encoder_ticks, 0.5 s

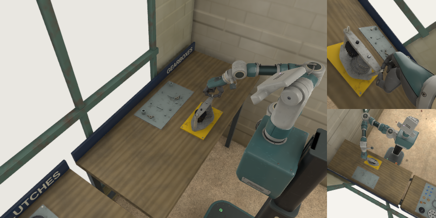R joints 79 100 -84 126 84 -48 8, 413 -337 114, 0 0 -100, 94 34 0, 6, tips 18 32 107, 19 61 108, 7 45 65, -10 42 57, -21 41 52. Torso joints 648. Base. Camera 64 644 1091, 39 -56 -73, -82 -57 0
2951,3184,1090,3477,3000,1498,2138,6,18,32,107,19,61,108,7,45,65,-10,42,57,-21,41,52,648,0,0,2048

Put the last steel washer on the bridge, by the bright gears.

2950,3184,1089,3477,2999,1498,2137,11,18,28,107,18,65,108,7,45,65,-10,42,58,-21,40,52,648,0,0,2048
